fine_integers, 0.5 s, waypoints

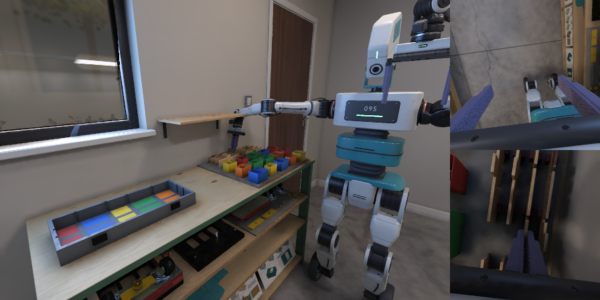R 253 -746 56, 26 0 -97, -1 -100 0, 5. L 414 150 413, 0 0 -100, 0 -100 0, 128. Base. Camera 1298 193 443, -69 -67 -26, -69 72 -2
25296,-74572,5600,-31142,107,-4053,529,41434,15023,41304,-31415,-16,-1,12800,0,0,0

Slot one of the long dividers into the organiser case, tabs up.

25046,-73407,12789,-31148,100,-4063,33,41434,15024,41303,-31415,-16,-1,12800,0,-1,0
